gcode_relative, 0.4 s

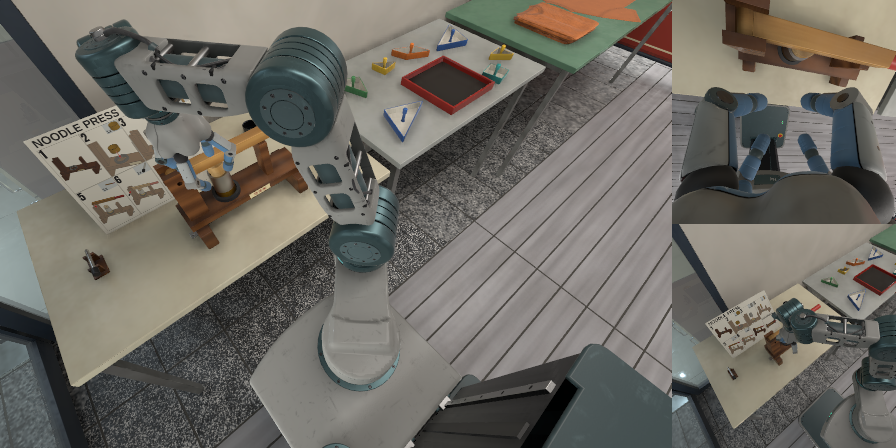R 522 22 315, 9 -15 -98, -59 -80 7, 67, tips 0 -43 157, 43 0 158, 0 43 157, -43 0 157. Base. Camera -8 118 791, 41 -36 -83, -66 -75 0

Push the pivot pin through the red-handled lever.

G91 G1 X0.0 Y0.0 Z0.0 A0.0 B0.0 C0.0 S66.7
M100 (base) -70.4 -3.6 6.0
